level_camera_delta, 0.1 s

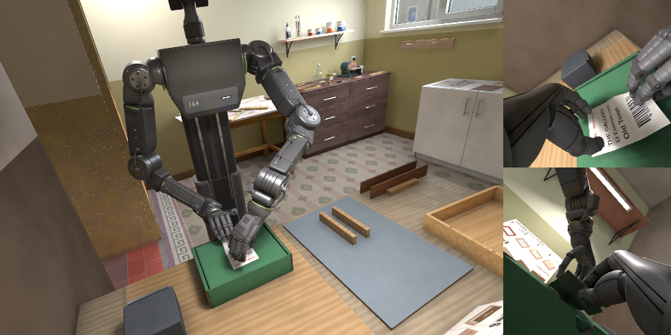R -128 524 627, 37 42 -83, 18 -91 -39, 0, tips 12 37 104, 16 46 105, 3 46 105, -10 40 101, -23 42 92. L -86 515 557, -5 100 4, 78 1 63, 38, tips 13 -15 104, 17 -65 105, 3 -65 105, -11 -66 102, -23 -67 92. Base. Camera 1442, -6 43 90, 99 13 0

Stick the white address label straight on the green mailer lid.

R500500500t501513495i500489495m500495498r500501500l500500500 L494520498499500500501t499501500i500500500m500500500r500500500 B500500500
